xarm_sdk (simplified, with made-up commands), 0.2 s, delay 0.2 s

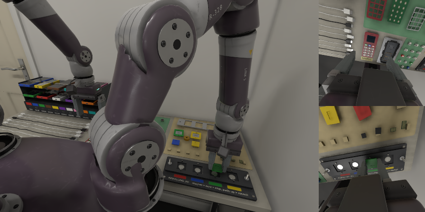R 271 -398 43, 1 0 -100, -2 -100 0, 32. L 331 92 144, 0 0 -100, 0 -100 0, 94. Base. Camera -128 -286 438, 88 19 -44, 22 -98 1
right.set_servo_cartesian([271.5, -397.6, 42.6, -180.0, -0.3, -1.4])
right.set_gripper_position(287)
left.set_servo_cartesian([331.3, 92.4, 143.6, -179.9, 0.1, 0.0])
left.set_gripper_position(850)
base.move(0.0, 0.0, 0.0)

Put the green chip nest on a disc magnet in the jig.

right.set_servo_cartesian([266.0, -393.4, 30.8, -179.8, 0.0, -1.4])
right.set_gripper_position(253)
left.set_servo_cartesian([331.7, 92.0, 143.5, -179.9, 0.1, 0.0])
base.move(-0.2, -0.1, 0.0)
